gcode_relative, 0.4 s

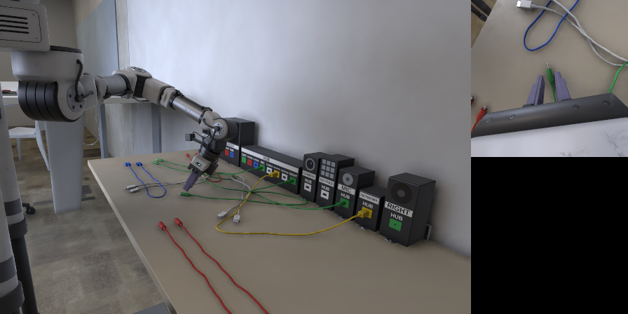R 591 45 40, -35 37 -86, 73 69 0, 22. Base. Camera 211 -796 380, 53 81 -25, 84 -54 4

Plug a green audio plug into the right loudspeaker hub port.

G91 G1 X-2.0 Y3.1 Z-18.9
